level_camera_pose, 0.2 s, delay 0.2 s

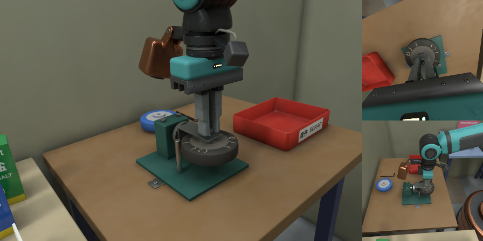R 36 195 433, 0 100 0, -83 0 -56, 12. Camera 296, -2 39 92, 100 6 0
R509549358500600500417500444012

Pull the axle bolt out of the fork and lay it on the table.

R509545358500600500436500423000
